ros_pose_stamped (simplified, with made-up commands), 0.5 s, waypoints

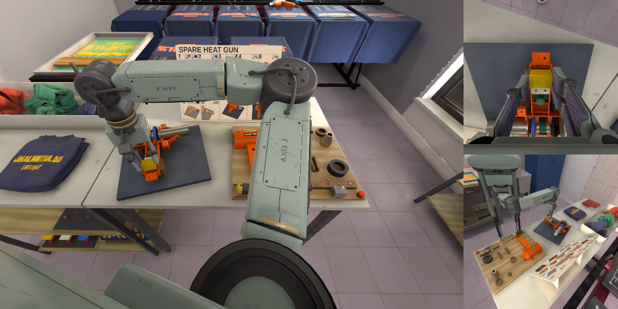R 458 382 106, -1 0 -100, -58 82 0, 36. Base. Head 20 50. Camera 228 26 536, 60 22 -77, 34 -94 0
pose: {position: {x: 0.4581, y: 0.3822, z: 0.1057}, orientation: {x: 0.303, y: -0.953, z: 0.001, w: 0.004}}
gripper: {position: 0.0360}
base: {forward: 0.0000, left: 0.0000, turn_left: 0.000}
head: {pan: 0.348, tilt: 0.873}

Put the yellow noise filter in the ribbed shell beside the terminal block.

pose: {position: {x: 0.4583, y: 0.3823, z: 0.0886}, orientation: {x: 0.303, y: -0.953, z: 0.001, w: 0.004}}
gripper: {position: 0.0323}
base: {forward: -0.0001, left: -0.0001, turn_left: 0.000}
